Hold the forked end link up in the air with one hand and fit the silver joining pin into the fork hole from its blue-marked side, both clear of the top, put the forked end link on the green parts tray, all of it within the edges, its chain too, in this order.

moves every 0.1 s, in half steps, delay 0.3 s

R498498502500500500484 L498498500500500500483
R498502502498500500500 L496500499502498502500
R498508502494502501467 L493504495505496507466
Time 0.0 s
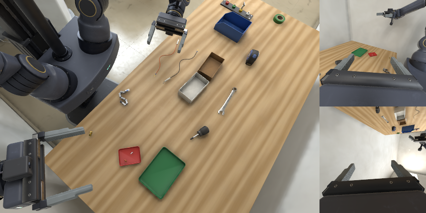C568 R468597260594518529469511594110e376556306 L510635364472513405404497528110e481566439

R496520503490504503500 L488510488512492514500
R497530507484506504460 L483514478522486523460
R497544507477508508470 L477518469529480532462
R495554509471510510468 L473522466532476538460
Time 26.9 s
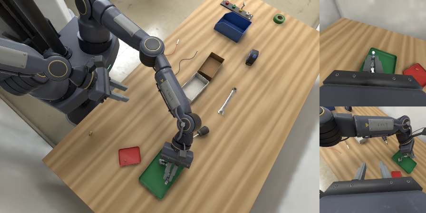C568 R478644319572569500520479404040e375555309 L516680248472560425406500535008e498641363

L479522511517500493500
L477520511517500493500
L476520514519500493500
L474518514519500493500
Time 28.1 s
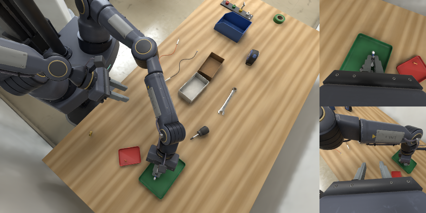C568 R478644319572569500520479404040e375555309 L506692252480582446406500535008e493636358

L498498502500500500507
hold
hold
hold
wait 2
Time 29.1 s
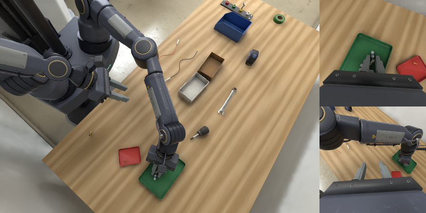C568 R478644319572569500520479404040e375555309 L506692252480582446406500535015e493636358

L502454524
L503446536498500500523
L505440550
L506436564e547442568
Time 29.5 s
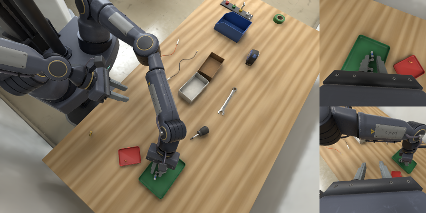C568 R478644319572569500520480404040e375555309 L506685255480582447406500535036e497631361

L507434574
L508434578
L506442570
L502452556
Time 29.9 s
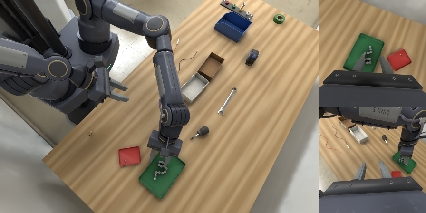C568 R478644319572569500520479404040e375555309 L507674264481582446406500534045e504623371

L502466542
L502476528
L500490514
hold
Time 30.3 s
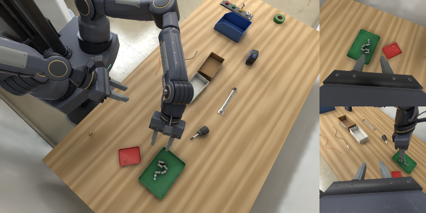C568 R478644319572569500520479404040e375555309 L509664277480582446406500534045e510614386

hold
L498498500
hold
hold
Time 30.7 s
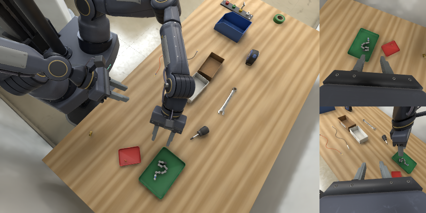C568 R478644319572569500520479404040e375555309 L509662280480582446406500535045e511612389

hold
hold
hold
hold
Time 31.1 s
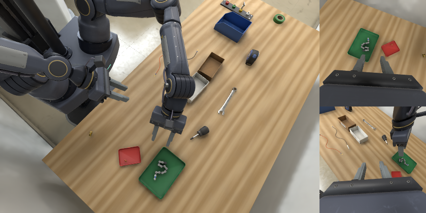C568 R478644319572569500520479404040e375555309 L509662280480582446406500535045e511612389

hold
hold
hold
hold
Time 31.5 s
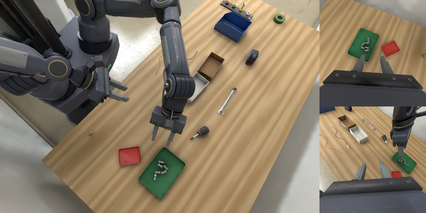C568 R478644319572569500520479404040e375555309 L509662280480582446406500535045e511612389

done
